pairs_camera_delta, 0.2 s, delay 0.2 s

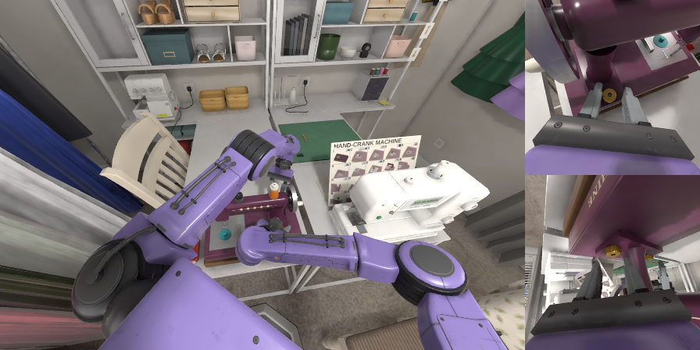R 67 180 620, 43 3 90, -81 -44 40, 39. L 48 88 709, -26 96 8, -93 -27 25, 37. Base. Camera 719, 0 -68 -74

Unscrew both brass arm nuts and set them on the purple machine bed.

R: position x=-1 y=+8 z=+17 rotation rx=+0.1 ry=+9.7 rz=+10.0 | L: position x=+1 y=+15 z=+9 rotation rx=-0.1 ry=+8.3 rz=+9.0 | base forward=+0 left=+0 turn_left=+0.0
